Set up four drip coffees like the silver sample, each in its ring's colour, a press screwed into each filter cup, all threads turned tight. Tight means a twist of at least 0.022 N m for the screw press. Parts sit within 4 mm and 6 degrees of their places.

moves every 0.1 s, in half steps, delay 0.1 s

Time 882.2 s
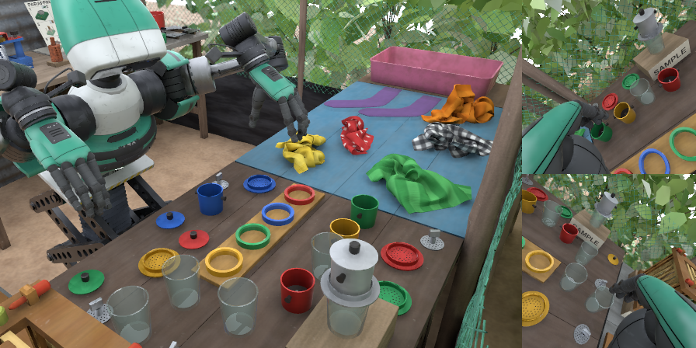C530 R422602412500600500580500440096t515488623i521606624m504606625r487607622l472604602e319573422 L507599468500600501421499561096t515512623i521394624m504394625r487393622l472396602e506582561

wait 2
Ri501500500r500489501l500498501
Ri502500500m501500500r500458494l502476507
Ri502500500m502500500r502437467l506446496
Rm502500500r503451448l507440468
Rl505463455
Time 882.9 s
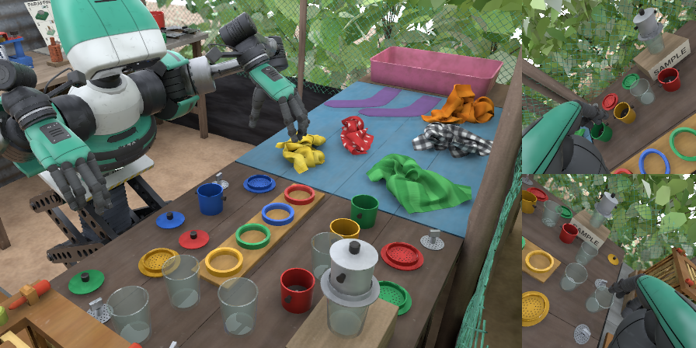C530 R422602412500600500580500440096t515488623i523605624m505606625r488561613l474575609e319574422 L507599468500600501421499561096t515512623i521394624m504394625r487393622l472396602e506582561

Rl501490466
Rl500500486
Ri500498501r500500495l500501494
R506510491500494500500t500505501i500492501m500495500 L510502489500506500500
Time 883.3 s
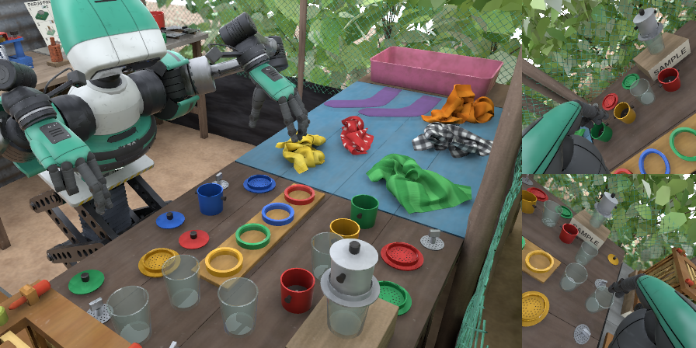C530 R422601412500600500580500440096t515488623i523606624m506606625r490540571l478538563e319573422 L507599468500600501421499561096t515512623i521394624m504394625r487393622l472396602e506582561

R517526475500486500500 L525508469500518500500
R531544456500476500500t500504501m500495500 L543514445500530500500
R542558444500470500500t500505501i501498500m500495500 L557518427500538500500
R546566439500466500500t500505500m500495500 L563520421498542501500
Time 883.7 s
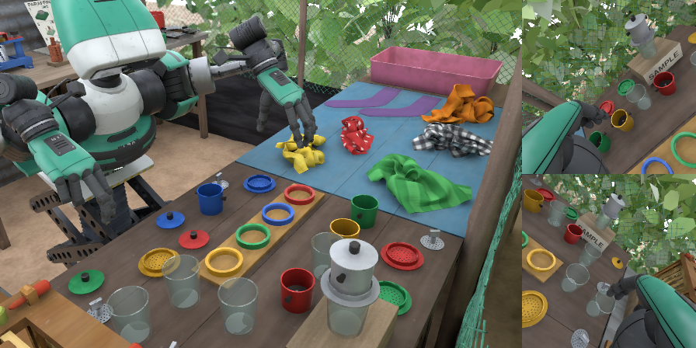C530 R426606407500600500586500449092t515492624i523597625m506601625r490540566l479539560e321577418 L513600462500600501429499570096t515512623i521394624m504394625r487393622l472396602e507584557

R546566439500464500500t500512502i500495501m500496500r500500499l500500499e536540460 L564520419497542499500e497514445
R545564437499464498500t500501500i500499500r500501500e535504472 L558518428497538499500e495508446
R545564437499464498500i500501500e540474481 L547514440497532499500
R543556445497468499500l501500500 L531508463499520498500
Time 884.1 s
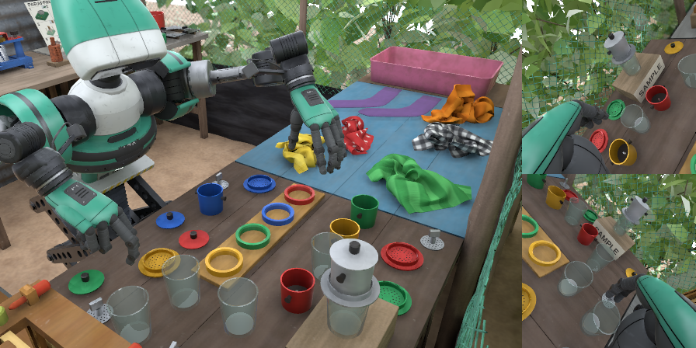C530 R435621394499600501596501473079t515501626i524594626m506596625r490540566l478539559e329583410 L526604446499600501453499588096t515512623i521394624m504394625r487393622l472396602e506587545

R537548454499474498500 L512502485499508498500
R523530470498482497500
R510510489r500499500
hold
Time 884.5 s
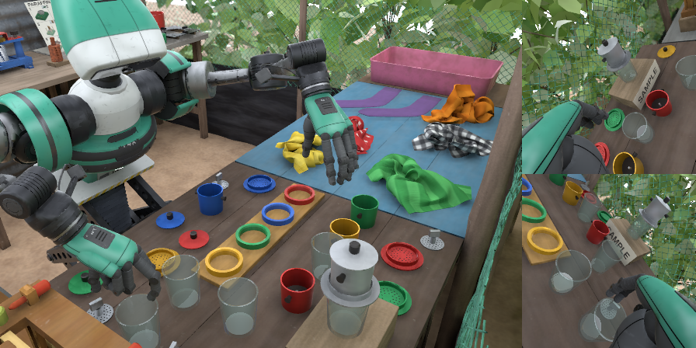C530 R443631384499600500600501492084t515497625i524596626m506596625r490541566l479539559e338578406 L530606441500600501461499592096t515512623i521394624m504394625r487393622l472396602e505588540

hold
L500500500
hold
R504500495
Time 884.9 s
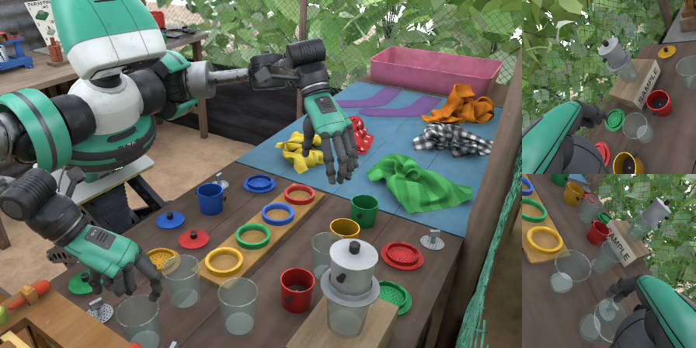C530 R443631384500600500600500493084t515497625i524596626m506596625r490540566l479539559e338578406 L530606441500600500461500592096t515512623i521394624m504394625r487393622l472396602e505588540

R523500477501500502500
R536498464
R530500476
hold
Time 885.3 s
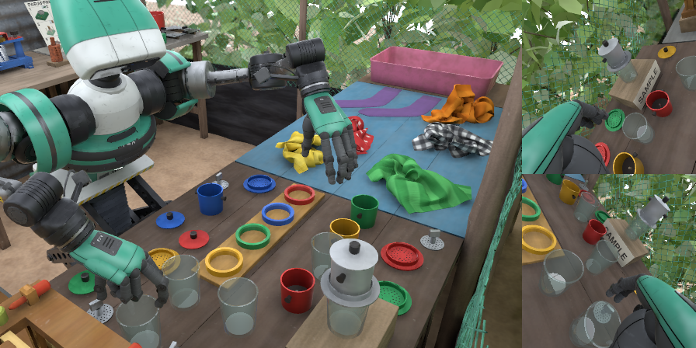C530 R447631380499600500600501493084t515497625i524596626m506596625r490540566l479539559e344574405 L530605441500600500461500592096t515512623i521394624m504394625r487393622l472396602e505588540

hold
hold
hold
R500502500
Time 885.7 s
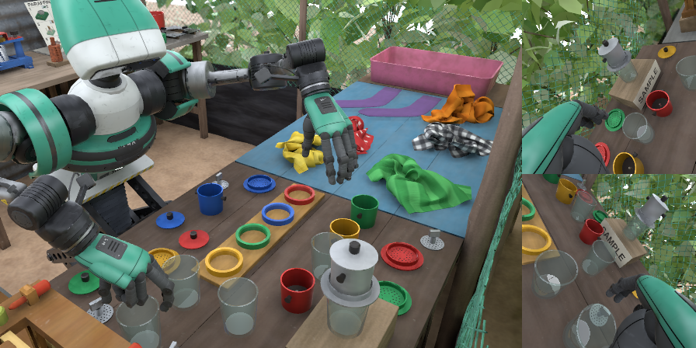C530 R449631379499600500600501492084t515497625i524596626m506596625r490540566l479539559e346573405 L530605441500600500461500592096t515512623i521394624m504394625r487393622l472396602e505588540

R497516499
R496530501499500498500t500501500i500499500m500499500
R498538501t500502500m500498500
R498538501t500507501i500497500m500496500r500500498l500500498
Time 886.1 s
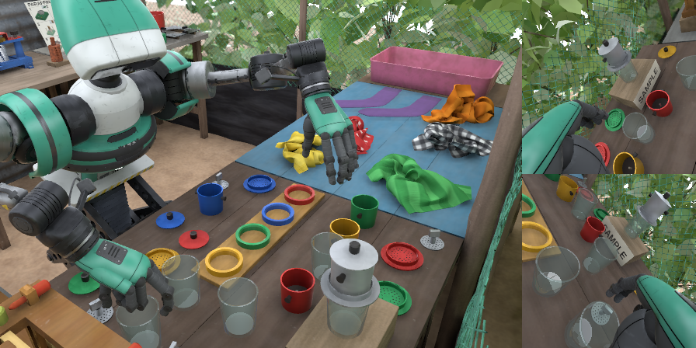C530 R448635379500600500600500492083t515497625i524596626m506596625r490540566l479539559e345575405 L530606441500600500461500592096t515512623i521394624m504394625r487393622l472396602e505588540

R500528500t500503500i500497500m500496500r500501500l500500501
R500518500t500507500i500492500m500491500l500500501
Rt500508499i500490500m500488500r500500501
R498502501t500508499i500490499m500494500
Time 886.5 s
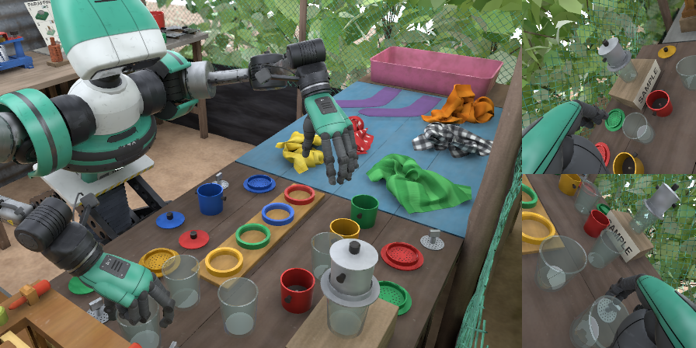C530 R448641379500600500600500492072t515503625i524591626m506590625r490540566l479539559e346576404 L530606441500600500461500592096t515512623i521394624m504394625r487393622l472396602e505588540

Rt500503500i500497500m501500500
Rt500501500i500501500m500499500
Rt500506500i499499500m500495499r500500498l500500499
Rt500512500i499495500m500493499r500500497l500500497
R500484500t500513500m500493499l501500497
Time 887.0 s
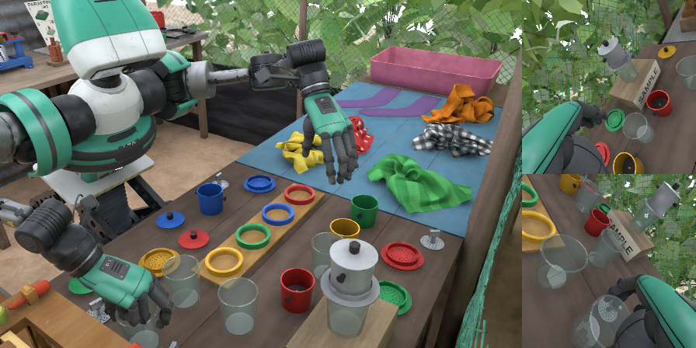C530 R448642379500600500600500492063t515507625i524585626m506585625r490540566l479539559e346576404 L530606441500600500461500592096t515512623i521394624m504394625r487393622l472396602e505588540

R500460500500496500500t500514499i500494500m500492499r500500497
R501430502500492500500r500500497l501501497
R502408503500490500500
R511402517500488500500i499494500m500491499r500500497l500500498
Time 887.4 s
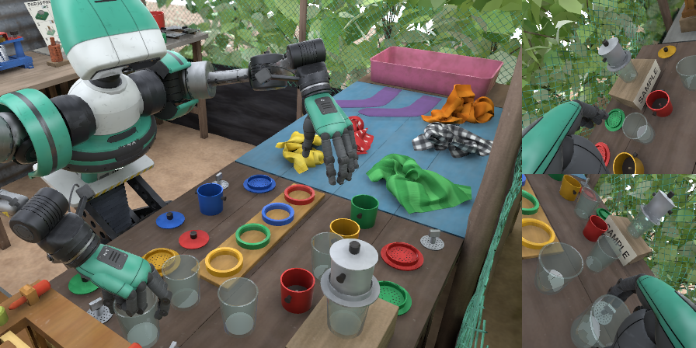C530 R448634379500600500600500495061t515508625i524584626m506585625r491540562l479539556e345575404 L530606441500600500461500592096t515512623i521394624m504394625r487393622l472396602e505588540

R524410537500486500500r499500497l500500498
R538430559500486500500
R548454574500486500500m500492499r500501498l500501498
R554478582500486500500e543460510
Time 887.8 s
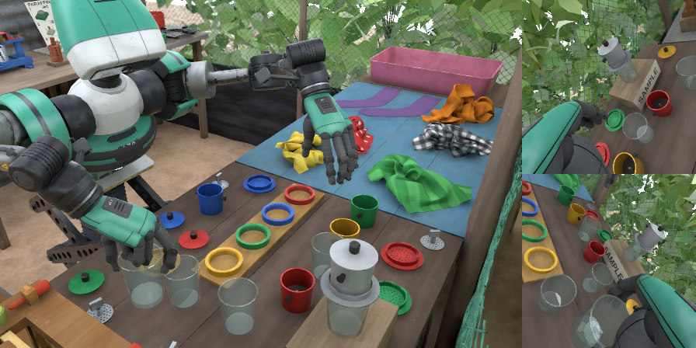C530 R453615386500600500600500505061t515508624i524584626m506584625r490540559l479540553e349569406 L530606441500600500461500592096t515512623i521394624m504394625r487393622l472396602e505588540

R556494585502486499500e545464511
R557502587502486499500t501513500r499501499l500501499
R557504587502486499500
R557506587502486499500
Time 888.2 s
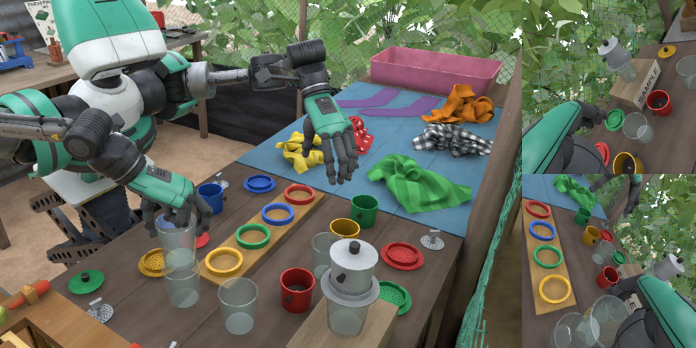C530 R465613404500600500599500515061t515508624i524584626m506584625r490541557l479541552e358561408 L530606441500600500461499592096t515512623i521394624m504394625r487393622l472396602e505588540

R557506587500486500500r500501499e558492500
R557506587500486500500e559510492
R557506587502486499500e564516492
R556510585502486499500e566518495
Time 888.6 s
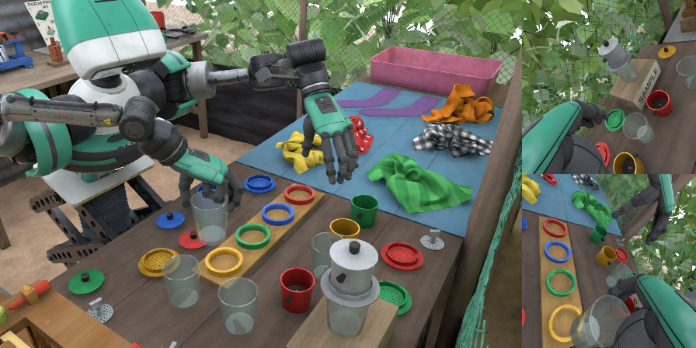C530 R477615423499600500597501526061t515508625i524584626m506584625r490542556l478542551e371559409 L530605441500600500461500592096t515512623i521394624m504394625r487393622l472396602e505588540

R557510587501486497500e568520498
R552522583501486497500e572534496
R548538576502486499500e569548493
R537552557502488499500e560558489
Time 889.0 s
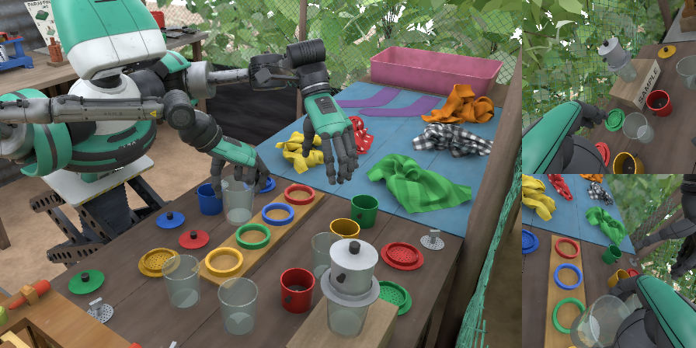C530 R489618441500600500593500536061t515508625i524584626m506584625r490542556l478542551e387564408 L530606441500600500461500592096t515512623i521394624m504394625r487393622l472396602e505588540

R522558533502490499500e537554487
R507544514501492497500e519540490
R501520504e503518493
Re502504499
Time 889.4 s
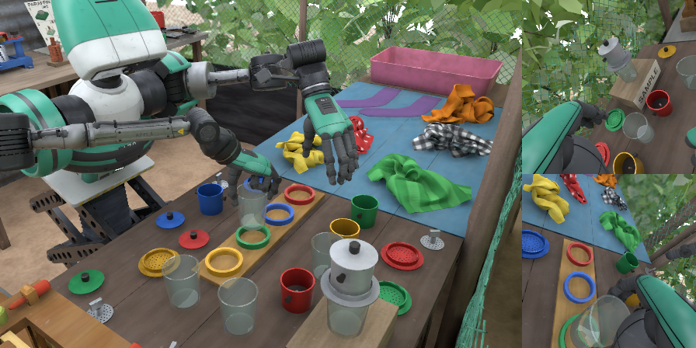C530 R495629449500600500590500543061t516508625i524584626m506584625r490542556l478542551e396574406 L530606441500600500461500592096t515512623i521394624m504394625r487393622l472396602e505588540

hold
hold
R498512494
R495526489498500501500
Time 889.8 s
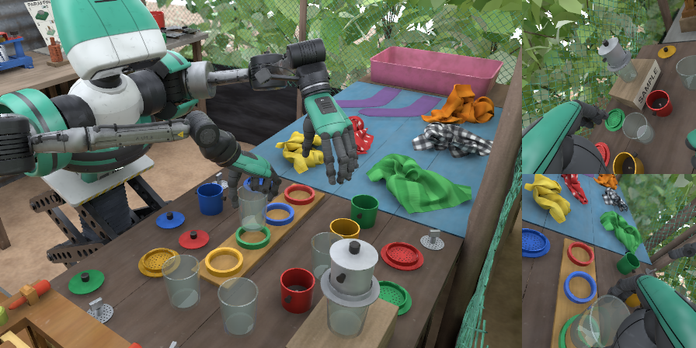C530 R495630449500600501590499544061t515508625i524584626m506584625r490542556l478542551e396575406 L530606441500600500461500592096t515512623i521394624m504394625r487393622l472396602e505588540

R496530493
R499528498
R500524500
R500518500t500510499i500496499m500494499r500501500
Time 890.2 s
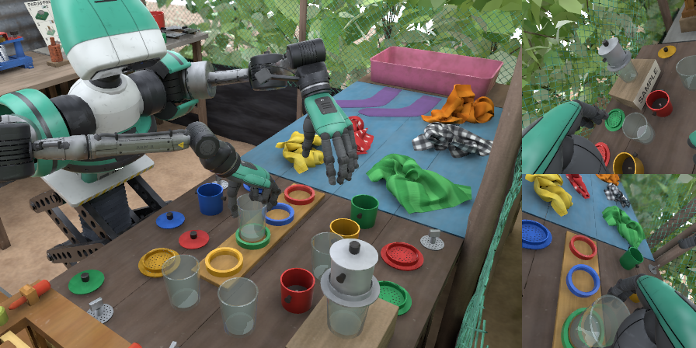C530 R494636448500600500590500544061t515508625i524584626m506584625r490542556l478542551e396577405 L530606441500600500461500592096t515512623i521394624m504394625r487393622l472396602e505588540

R498508501t500503500i500499500m500498500
R498504501t500499500i500501500m500501500r500499500
Rt500499500i500501500r500499500
Rt500498500i500502500m500502500
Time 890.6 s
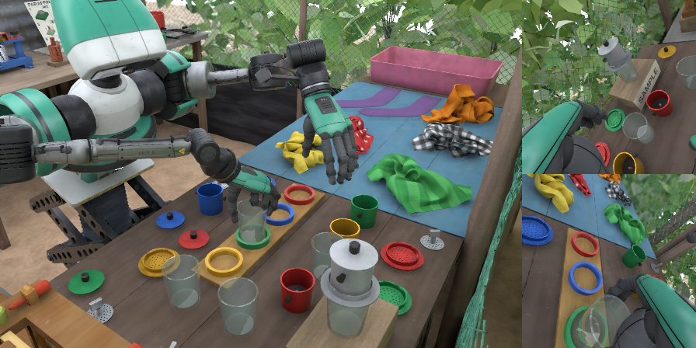C530 R494638448500600500590500544064t516506625i524585626m506585626r490542556l478542551e396578405 L530605441500600500461500592096t515512623i521394624m504394625r487393622l472396602e505588540

Rt500498500i500503500m500503500
Rt500495500i500506500m500507500r500500501l500499501
Rt500493500i500508500m500509500r500498503l501498503
Rt500495500r500499506l500498505
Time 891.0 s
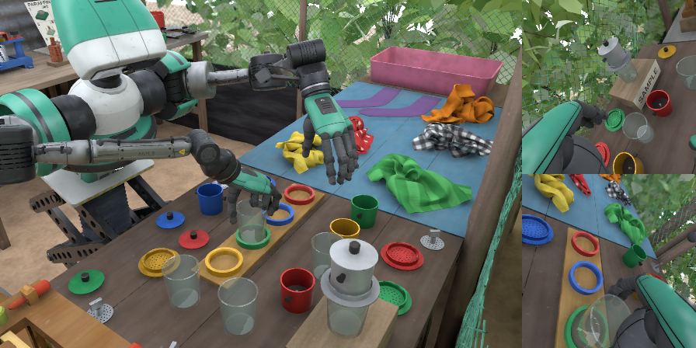C530 R494639448500600500590500544073t515503625i524590626m506591626r490541557l478541552e396578405 L530606441500600500461500592096t515512623i521394624m504394625r487393622l472396602e505588540

Rr500499504
R500488500r500500503
R500466500r500500502l501500502
R497442495r500500502
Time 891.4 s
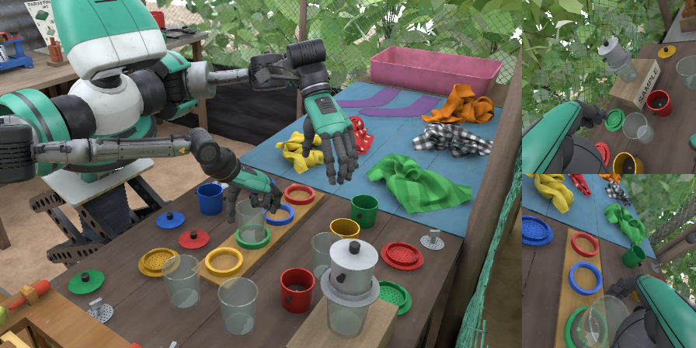C530 R494637448500600500590500544081t515499625i524595626m506596626r490540562l478539556e396577405 L530606441500600500461500592096t515512623i521394624m504394625r487393622l472396602e505588540

R485424481500502500500r500500502l501500502
R475418466500504500500r500500502l500500502
R466422453500504500500r500500502
R461428444500504500500l500500501
